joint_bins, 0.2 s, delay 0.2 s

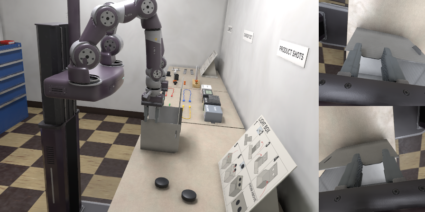R joints -29 29 31 114 1 6 -60, 317 -44 179, 0 0 -100, -100 2 0, 39. L joints 5 -1 72 95 0 13 -94, 320 210 180, 1 0 -100, 100 1 1, 39. Torso joints 836. Base. Camera 454 -1194 651, -9 94 -33, 99 11 7

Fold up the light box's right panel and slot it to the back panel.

125 129 127 126 128 130 132 100 128 128 128 128 128 128 128 95 128 128 128 128
